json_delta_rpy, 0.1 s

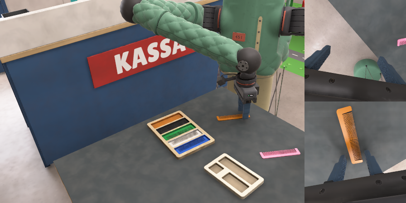R 693 69 21, 0 0 -100, -89 -45 0, 43. L 809 427 132, 0 0 -100, 0 -100 0, 110. Camera 1636 174 685, -75 -38 -54, -39 92 -10

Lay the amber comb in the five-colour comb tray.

{"right": {"position": {"x": -0.4, "y": 0.5, "z": -2.7}}, "left": {"position": {"x": 0.0, "y": 0.1, "z": 0.0}}}
